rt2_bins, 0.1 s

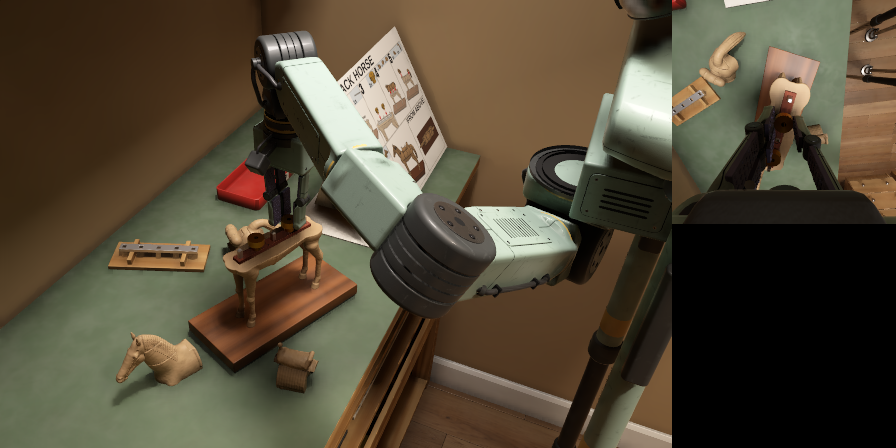R 613 81 192, 0 0 -100, -99 13 0, 23. Base. Camera 228 809 792, 31 -74 -60, -91 -41 2

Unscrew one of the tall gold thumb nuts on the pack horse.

0 128 128 128 129 128 151 176 128 128 128
